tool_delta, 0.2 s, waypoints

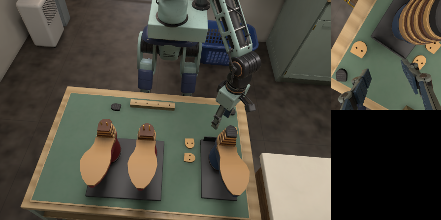R 250 780 520, -1 100 0, -70 -1 -71, 64. Base. Camera 932, 4 82 58, 100 -5 0

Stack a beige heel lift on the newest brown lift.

R536436552500500427500 B500501500
